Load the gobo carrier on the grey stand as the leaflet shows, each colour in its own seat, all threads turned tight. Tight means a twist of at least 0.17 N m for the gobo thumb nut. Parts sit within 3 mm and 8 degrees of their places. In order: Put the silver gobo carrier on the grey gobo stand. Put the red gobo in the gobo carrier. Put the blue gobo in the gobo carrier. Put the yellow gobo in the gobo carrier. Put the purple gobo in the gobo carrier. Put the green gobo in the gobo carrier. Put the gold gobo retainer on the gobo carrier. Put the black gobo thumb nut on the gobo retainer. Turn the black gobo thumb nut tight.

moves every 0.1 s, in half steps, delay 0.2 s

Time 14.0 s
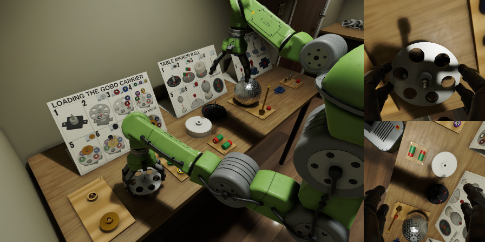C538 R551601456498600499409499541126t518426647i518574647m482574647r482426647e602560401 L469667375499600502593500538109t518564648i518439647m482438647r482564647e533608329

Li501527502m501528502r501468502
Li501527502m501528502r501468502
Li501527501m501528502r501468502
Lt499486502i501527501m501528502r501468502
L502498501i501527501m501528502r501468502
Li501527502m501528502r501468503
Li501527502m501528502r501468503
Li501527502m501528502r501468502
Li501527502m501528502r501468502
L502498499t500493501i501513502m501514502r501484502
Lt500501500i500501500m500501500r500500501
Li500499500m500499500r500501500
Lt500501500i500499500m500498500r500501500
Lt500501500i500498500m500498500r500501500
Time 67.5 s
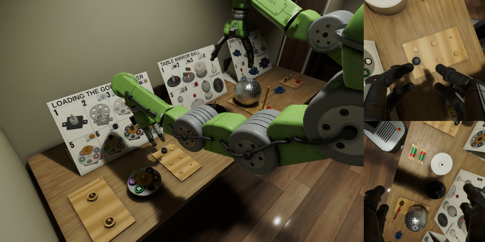C538 R551586456498600499409499541126t518426647i518574647m482574647r482426647e603544401 L478651413530595504540491409036t518526646i518474647m482474646r482526646e513592356

L507552510493458533500
L507544506497474520500
L506530502500488508500
L504518501501496504500
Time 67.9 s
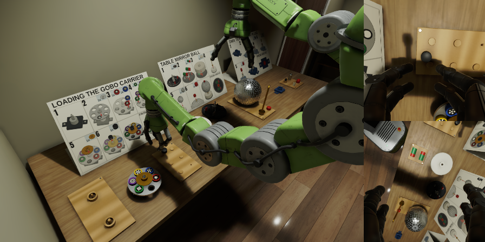C538 R551586456498600499409499541126t518426647i518574647m482574647r482426647e603544401 L479661415502600500571499430036t518526646i518474647m482474646r482526646e525604355

L502510499
hold
L503498497500500500500
hold
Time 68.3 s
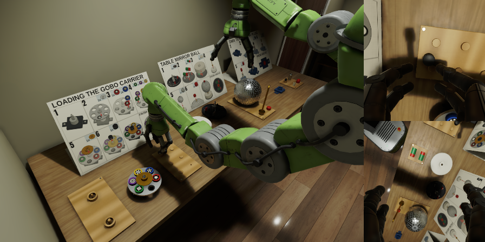C538 R551586456498600499409499541126t518426647i518574647m482574647r482426647e603544401 L479665416500600500574501432036t518526646i518474647m482474646r482526646e527606354

hold
L509516496
L516534494
L514536494
L507524498
L502510499
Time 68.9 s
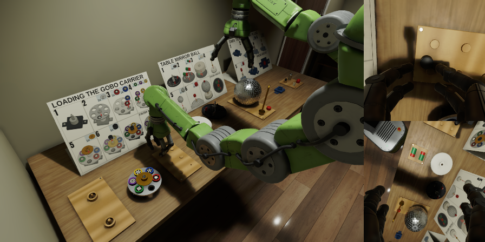C538 R551586456498600499409499541126t518426647i518574647m482574647r482426647e603544401 L480669415500600500574500432036t518526646i518474647m482474646r482526646e528607354

hold
hold
hold
Lt500496500i500506499m500505500r500495500
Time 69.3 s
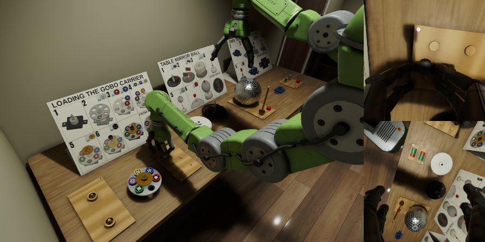C538 R551586456498600499409499541126t518426647i518574647m482574647r482426647e603544401 L480673415500600500574500432036t518526646i518474647m482474646r482526646e528608353

Li500506499m500509500
Lt500496500i500505500m500504500
Lt500496500i500504500m500504500r500495500
Lt500496500i500504500m500503500r500496500
Lt500496500r500496500
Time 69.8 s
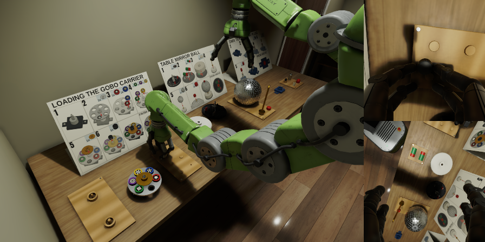C538 R551586456498600499409499541126t518426647i518574647m482574647r482426647e603544401 L481673415500600500574500432026t518521646i518479646m482480646r482521646e528608353

Lt500496499i500506498m500506498r500495498
Lt500490496i500515494m500514494r500486494
Lt500485493i500524489m500521490r500479490
Lt500485493
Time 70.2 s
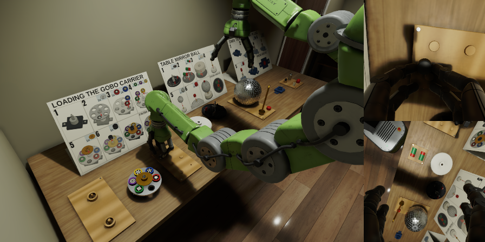C538 R551586456498600499409499541126t518426647i518574647m482574647r482426647e603544401 L481673415500600500574500432021t518519647i518482646m482485645r482516645e528608353

L503490497t500483493i500525490m500512495r500488495
L503474497500498500500t500484494i500524490
L500458485500490500500t500486495i500521492m500508497r500492497
L495450465500476500500t500491497i500513496m500501500r500499500
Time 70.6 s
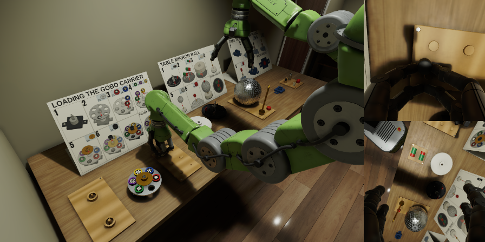C538 R551586456498600499409499541126t518426647i518574647m482574647r482426647e603544401 L481671415500600500574500433018t518517646i518483646m482495641r482506641e528608353

L491450443498460499500t500493498i500510497m500499501r500501501
L487456428498448499500t500492497i500512496
L482464416498440499500t500491497i500513496m500502500r500498500
L482472410499438498500m500503499r500497499
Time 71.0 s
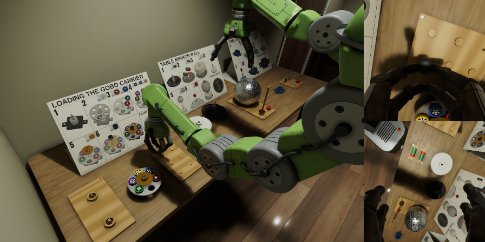C538 R551586456498600499409499541126t518426647i518574647m482574647r482426647e603544401 L479661406499600501587501451020t518518646i518483646m482493643r482507643e529610349

L482478408498438499500i500514495
L481484405498438499500
L482490410498444499500t500492497i500512496m500501499r500499499
L486496423498456499500i500510497m500499500r500501500
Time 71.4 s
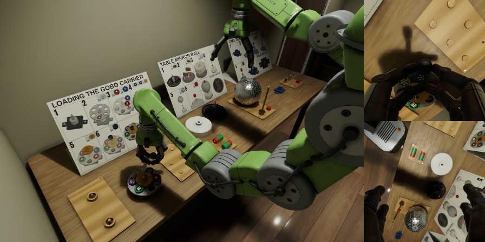C538 R551586456498600499409499541126t518426647i518574647m482574647r482426647e603544401 L474656387499600501600501495019t518518646i518483646m482494643r482507643e530614338

L490498441498468499500t500493498
L494502461498482499500
L498502479498492499500i500511496
L499502487t500492497
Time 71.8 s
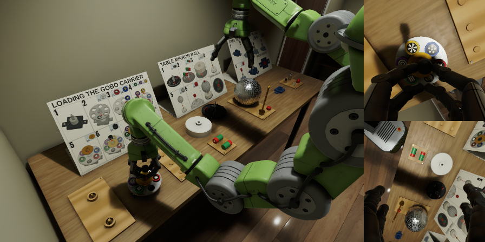C538 R551586456498600499409499541126t518426647i518574647m482574647r482426647e603544401 L471655372500600501597500524020t518518646i518483647m482493643r482508643e532617330

Lt500493497
L503498497i500510496
hold
Lt500491497i500512496m500502499r500498499
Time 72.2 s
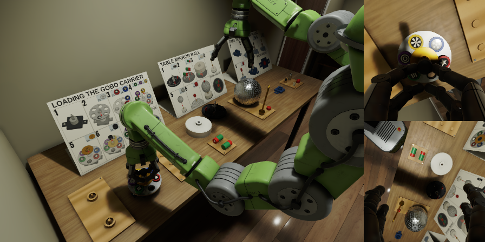C538 R551586456498600499409499541126t518426647i518574647m482574647r482426647e603544401 L470656370500600500596500526020t518518646i518483646m482493643r482508643e532617329

Lt500489496i500514495m500504498r500496498
L502502499t500488496i500516494m500506498r500494498
L502508499m500505498r500495498
L501512498t500493498i500511497m500499501r500501501
L501512498t500496499i500506498m500495502r500505502
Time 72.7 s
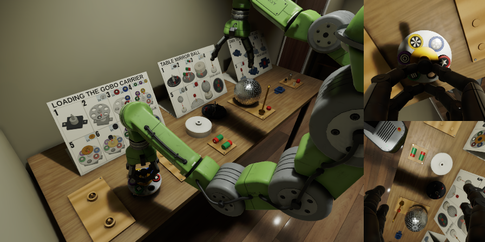C538 R551586456498600499409499541126t518426647i518574647m482574647r482426647e603544401 L470656370500600500596500526019t518518646i518483646m482494643r482507643e532617329

L502506499t500496499i500505499m500494502r500506502
Lt500496499i500505499
hold
Lt500494498i500508497m500501500r500499500
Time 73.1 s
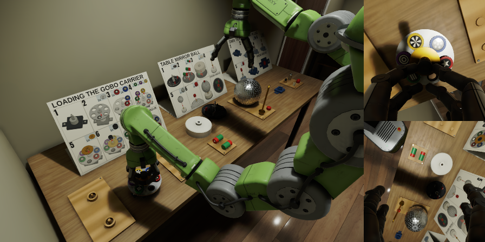C538 R551586456498600499409499541126t518426647i518574647m482574647r482426647e603544401 L470659370500600500596500526020t518519647i518482647m482490644r482511644e532618329

Lt500493498i500510497m500504499r500496499
L502498501500502500500t500491497i500513496m500506498r500494498
L500498500500510500500i500514495m500506497r500494497
L496498499500540500500i500512496m500503499r500497499
L489498501502582501500t500493498i500510497m500499501r500501501
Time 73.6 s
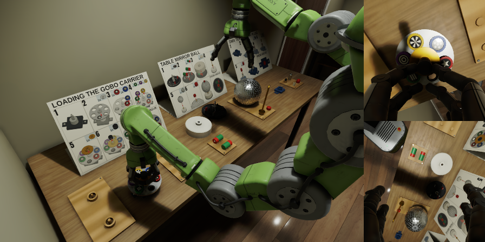C538 R551586456498600499409499541126t518426647i518574647m482574647r482426647e602544401 L470659370500600500597500526020t518518647i518482647m482491644r482509644e532618329

L484498504502608501500t500494498i500508497m500497501r500503501
L483498508500616500500t501495498i500507497m500496501r500504501
L487498511499618502500t501496498i500506498m500496501r500504501
L490498514499620502500
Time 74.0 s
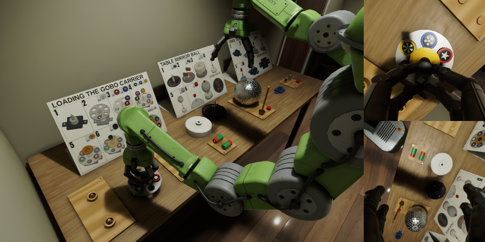C538 R551586456498600499409499541126t518426647i518574647m482574647r482426647e602544401 L468659370500600500596500473020t518518647i518482647m482492644r482508644e530617329

L495498517500618500500t500492497i500510497m500503499r500497499
L499498518500618500500t500488495i500515494m500509496r500491496
L503498519502618501500t500484494i500520492m500514494r500486494
L507498519502618501500m500510496r500490496
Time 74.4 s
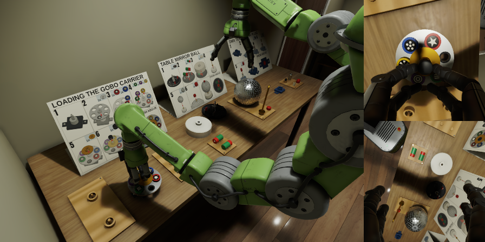C538 R551586456498600499409499541126t518426647i518574647m482574647r482426647e603544401 L464659373500600500540500408020t519519646i518483646m482489644r482511644e528613331

L512498518500618500500t500486495m500507497r500493497
L517498515500618500500t500487495i500517493m500506497r500494497
L520498512500618500500t500489496i500515494m500504498r500496498
L521498508500618500500i500514495m500502499r500497499
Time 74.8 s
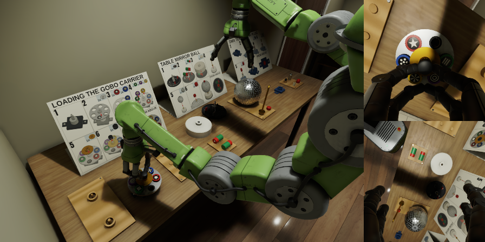C538 R551586456498600499409499541126t518426647i518574647m482574647r482426647e603544401 L465659377500600500454500411019t519518646i518483646m482494642r482506642e527610333

L522498504500618500500t500490496i500513495r500498499
L523498500500618500500t500491497m500502500r500499500
L522498496500618500500i500512495m500501499
L521498491500616500500
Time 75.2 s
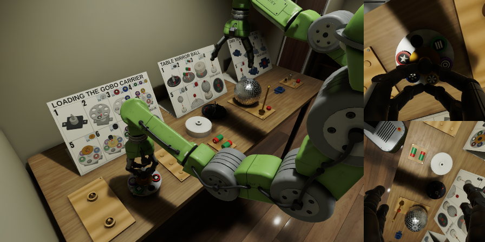C538 R551586456498600499409499541126t518426647i518574647m482574647r482426647e603544401 L468659380500600500402500480019t519518646i518483646m482494643r482507643e530609333

L518498486500616500500m500501499
L515498483500616500500i500512496m500501500r500499499
L511498482500618500500i500513495m500502499r500498499
L508498479500618500500
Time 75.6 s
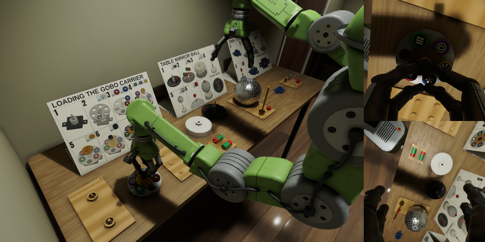C538 R551586456498600499409499541126t518426647i518574647m482574647r482426647e603544401 L472659379500600500423500564020t519518646i518483646m482493643r482507643e533607331

L504498478500616500500
L498498479500618500500
L493498481500618500500
L490498483499616502500
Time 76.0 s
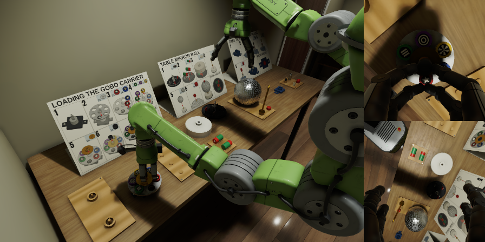C538 R551586456498600499409499541126t518426647i518574647m482574647r482426647e602544401 L474659374500600500501500600019t519518646i518483646m482493642r482507643e536605328

L491498487501590502500
L495498495500542500500
L500498500500510500500
hold
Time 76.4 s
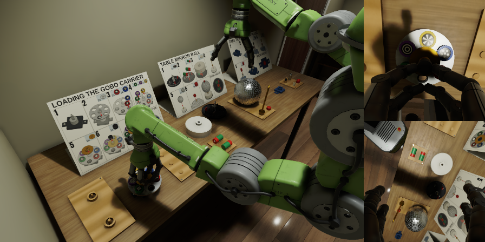C538 R551586456498600499409499541126t518426647i518574647m482574647r482426647e602544401 L472659371500600500574500568020t518518646i518483646m482493642r482507643e536602327

hold
L502498501500494500500t500495499i500507498m500501500r500499500
L501498502500484500500t500499500i500501500m500501500r500499500
L506498508500444500500t500501500i500499500m500499500r500501500
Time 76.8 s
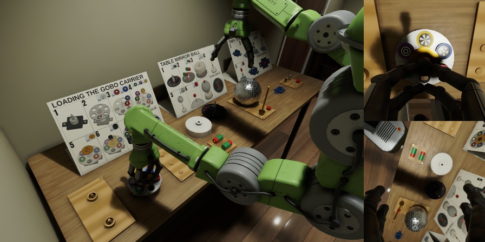C538 R551586456498600499409499541126t518426647i518574647m482574647r482426647e602544401 L472659371500600500577500564020t518518646i518483646m482493642r482507643e536601327

L511498513500404500500t500501500i500498500m500498500r500502500
L510498517500386500500t500502500i500498500m500497500r500503500
L507498519500382500500t500503500i500498500m500497500r500503500
L501498517500382500500t500504500i500496500m500490502r500510502
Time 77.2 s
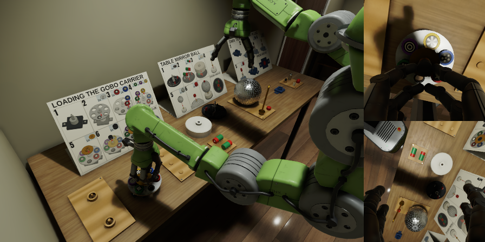C538 R551586456498600499409499541126t518426647i518574647m482574647r482426647e603544401 L473659372500600500546500589023t518520647i518480647m482492643r482508643e536603328

L500498516500384500500m500488503r500511503
L496498515500384500500m500489503r500511503
L492498514500382500500i500499500m500493502r500507502
L487498511500382500500m500496501r500504501
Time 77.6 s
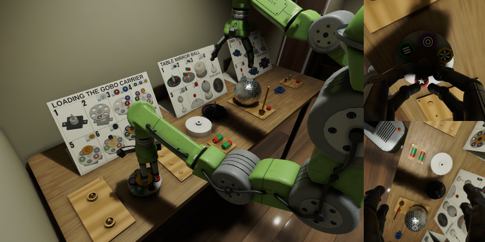C538 R551586456498600499409499541126t518426647i518574647m482574647r482426647e603544401 L473659377500600500459500591031t518523647i518477647m482484644r482516645e534606330

L486498506500384500500
L485498502499384502500
L486496498499384502500r500501500
L485496494502382501500m500499500
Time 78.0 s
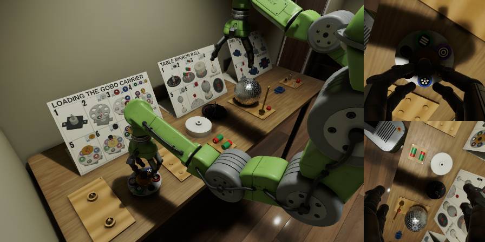C538 R551586456498600499409499541126t518426647i518574647m482574647r482426647e603544401 L470659379501600500403501526032t518524647i518476647m482477646r482523647e531608333

L484498491502384501500
L487498486500384500500
L492498483500382500500
L495498482500382500500
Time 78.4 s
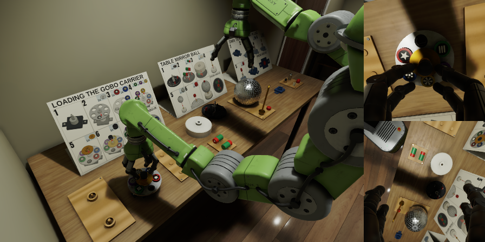C538 R551586456498600499409499541126t518426647i518574647m482574647r482426647e603544401 L466659379500600500419500441032t518524647i518476647m482476646r482524647e528611333

L497498481500384500500
L502496480500384500500
L507498481500384500500
L511498482500384500500
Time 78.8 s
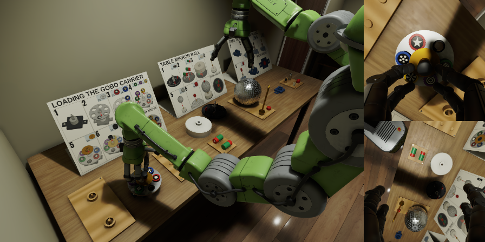C538 R551586456498600499409499541126t518426647i518574647m482574647r482426647e603544401 L464659375500600500495500400032t518524647i518476647m482476646r482524647e527613332

L513498483500384500500
L516500486500382500500
L519498491500382500500
L522498496500384500500
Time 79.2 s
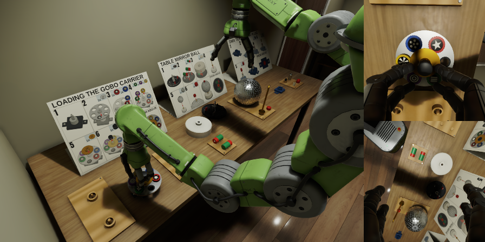C538 R551586456498600499409499541126t518426647i518574647m482574647r482426647e603544401 L466659371500600500574500433032t518524647i518476647m482476646r482524647e529616330

L519498497500392500500
L513498499500432500500
L506498500
hold
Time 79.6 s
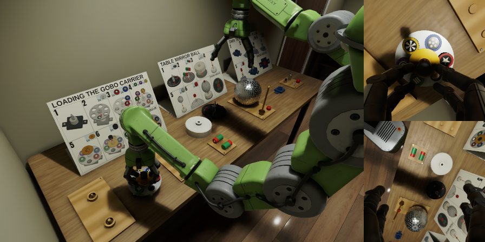C538 R551586456498600499409499541126t518426647i518574647m482574647r482426647e603544401 L470659370499600500599501514032t518524647i518476647m482476646r482524647e532619329

hold
L502498499500502500500t500495500i500505500m500504500r500495500
L502498499500504500500
L502496499500506500500t500495500i500505500m500504500r500495500
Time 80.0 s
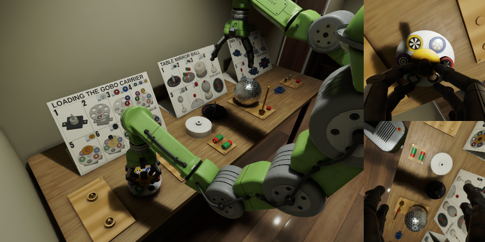C538 R551586456498600499409499541126t518426647i518574647m482574647r482426647e603544401 L470659370500600500597500523032t518524647i518476647m482476646r482524647e532620329

Lt500496500i500505500m500504500r500496500
L501498498500506500500t500497499i500505499m500503499r500496499
L499498498500516500500t500491496i500514494m500512495r500488495
L494498498500554500500t500485493i500522490m500520492r500480491
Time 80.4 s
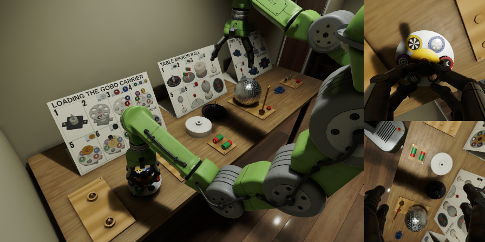C538 R551586456498600499409499541126t518426647i518574647m482574647r482426647e603544401 L470659370500600500598500520022t518519647i518480647m482481646r482518647e532619329

L487498501500596500500t500483493i500523490m500519492r500481491
L484496504502614501500t500482493i500524490m500513495r500487494
L486496506502616501500t500483493i500523490m500509496r500491496
L489496511500616500500t500484494i500521491m500508497r500492497
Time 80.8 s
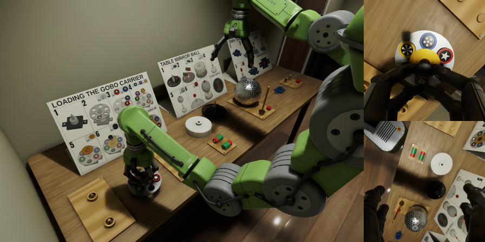C538 R551586456498600499409499541126t518426647i518574647m482574647r482426647e603544401 L468660370500600500595500469019t518518646i518483646m482494641r482505641e530618330

L490496514499616502500t500485495i500520493m500506498r500494498
L494496515501618502500t500486495i500518493m500505498r500495498
L500496516502618501500t500487495i500516494m500503498r500496498
L503498518500616500500t500489496i500513495m500501500r500499500
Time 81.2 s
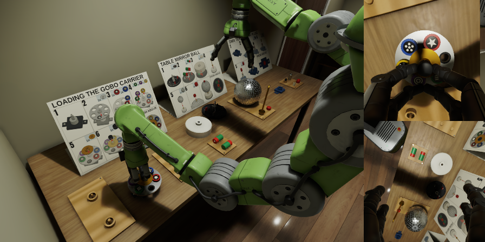C538 R551586456498600499409499541126t518426647i518574647m482574647r482426647e603544401 L465660373500600500536500407019t519518647i518483646m482493642r482505642e528615331

L505498518500616500500t500492497i500511496m500498501r500502501
L510496515500618500500i500509497m500497501r500503501
L515496514502616501500t500493497i500508497m500497501r500503501
L518498511502616501500t499494498m500497501r500503501
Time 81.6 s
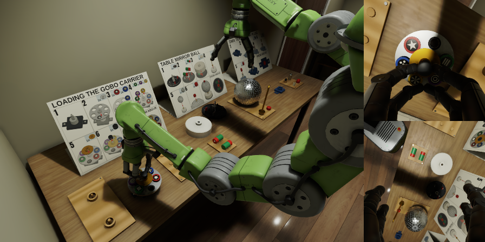C538 R551586456498600499409499541126t518426647i518574647m482574647r482426647e603544401 L465659377500600500450500413020t519518647i518482647m482492643r482507643e527612333

L519498507499616502500t499493498m500499501r500501501
L520498503499618502500t499490497i500512496m500503499r500497499
L523498500500616500500t500490496i500515495m500505498r500495498
L522498496500616500500i500514495m500504498r500497498
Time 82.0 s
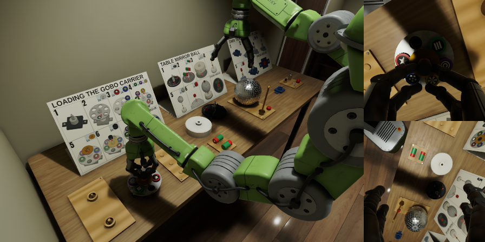C538 R551586456498600499409499541126t518426647i518574647m482574647r482426647e603544401 L468660379500600500401500484020t518518647i518481647m482489644r482509644e529611333

L521498491500616500500t500492497i500511496m500499500r500501500
L518496488500618500500t500493498i500510497m500497501r500503501
L514496485500618500500
L511498482500616500500i501511496m500499500r500501500
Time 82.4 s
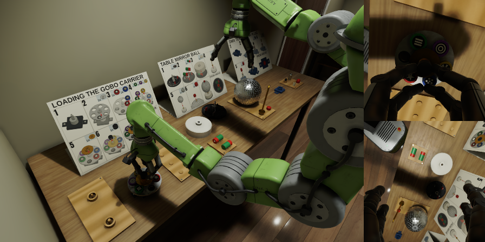C538 R551586456498600499409499541126t518426647i518574647m482574647r482426647e603544401 L472660378500600500425500566020t519518646i518482647m482492643r482507643e533610332

L507498481500616500500
L503498480500618500500i501510496r500500501
L499498481500618500500
L495498482500616500500
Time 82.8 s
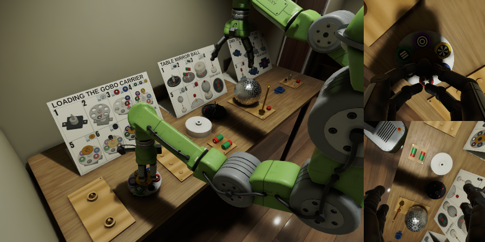C538 R551586456498600499409499541126t518426647i518574647m482574647r482426647e603544401 L474660375500600500505500600020t519517647i518481647m482490643r482508643e535607329

L492498483499608502500t500494498i501510497m500499501
L496498491499568502500i501509497r500501500
L499498496500524500500t500495498i501509498m500498501
Li501508498m500498501r500502500
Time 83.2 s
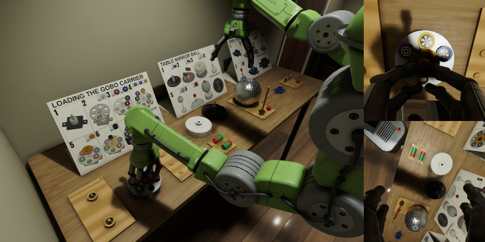C538 R551586456498600499409499541126t518426647i518574647m482574647r482426647e603544401 L472660371500600500576500565020t519517647i518481646m482490643r482509644e536604327

Li501508498
Lt500496498i501506498
L504498499500496500500t500499500i500502500m500501500r500499500
L504498499500484500500t500501500i500499500m500500499r500499500
L509498507500446500500t500501500i500499500r500501500
